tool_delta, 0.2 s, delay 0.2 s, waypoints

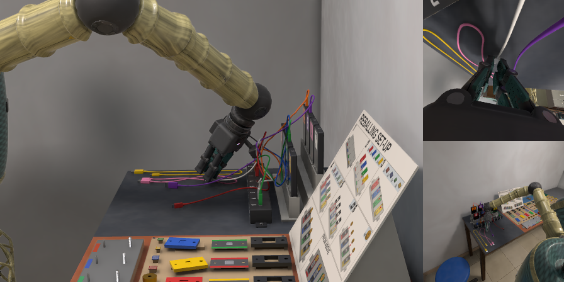R -22 480 1694, -48 80 35, -59 0 -81, 10. Base. Camera 521, -1 23 97, 100 3 0

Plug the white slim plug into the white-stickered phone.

R498506425495527491490 B500500500
